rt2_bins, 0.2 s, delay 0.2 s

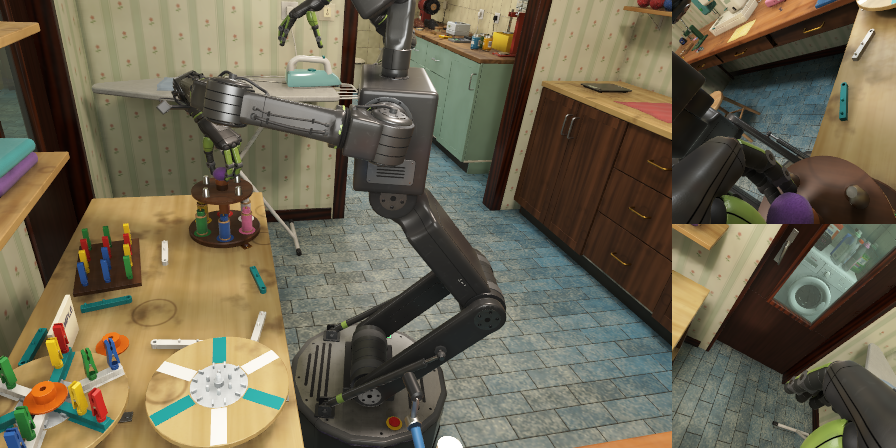R 287 -401 1207, 0 0 -100, 100 0 0, 96, tips 15 -12 123, 21 106 124, 4 106 125, -13 107 122, -28 104 102. L 432 39 949, 0 0 -100, 88 -48 0, 37, tips 15 -19 125, 24 -72 125, 6 -72 125, -10 -43 56, -22 -42 51. Base. Camera 106 1141 1437, 2 -87 -49, -100 -6 5

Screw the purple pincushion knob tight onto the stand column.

0 128 128 128 128 128 128 0 128 128 128 128 128 128 128 128 128 128 128 128 128 128 128 128 128 128 128 128 125 119 127 133 128 128 122 128 128 122 128 128 129 129 128 129 129 128 128 128
